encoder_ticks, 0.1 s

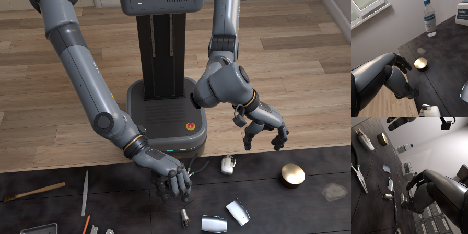R joints 101 36 -124 58 -118 -16 -150, 774 -21 91, 65 13 -75, 30 86 41, 19, tips 17 21 123, 26 71 125, 6 44 75, -13 40 67. L joints 46 -1 -5 74 -32 -115 96, 653 224 104, 20 -2 -98, 1 -100 2, 58, tips 17 -10 124, 27 -84 125, 6 -84 125, -13 -40 67. Torso joints 517. Camera 1082 -44 806, -61 6 -79, 9 100 0
3201,2452,643,2710,709,1870,340,19,17,21,123,26,71,125,6,44,75,-13,40,67,2572,2040,1986,2894,1679,738,3143,58,17,-10,124,27,-84,125,6,-84,125,-13,-40,67,517

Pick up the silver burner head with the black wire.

3204,2399,598,2654,646,1813,361,20,17,21,123,25,71,124,6,44,75,-13,40,67,2572,2040,1986,2894,1679,738,3143,58,17,-9,124,27,-84,125,6,-84,125,-13,-40,67,517
